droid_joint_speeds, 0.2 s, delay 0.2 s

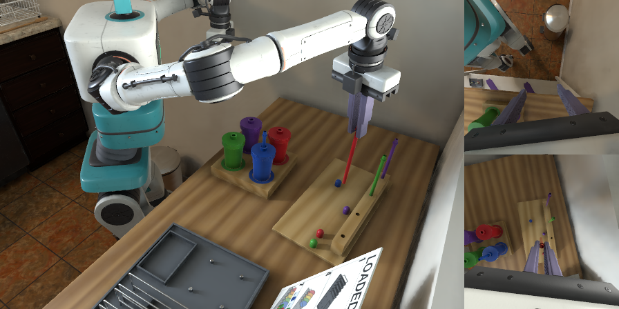R joints 123 45 -115 63 -68 90 -10, 583 -373 1132, 17 7 -98, 42 -91 1, 12. L joints 94 42 -75 124 -77 103 -124, 340 145 1043, 0 0 -100, 48 88 0, 82. Torso joints 384. Base. Camera 190 -979 1578, 13 77 -62, 99 -16 1

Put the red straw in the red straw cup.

[0.20, -0.05, 0.09, 0.55, 0.13, 0.03, 0.32, 1.00, 0.01, 0.00, 0.00, -0.01, 0.01, 0.01, 0.00, 0.36, -0.004, 0.000, 0.000, 0.00]
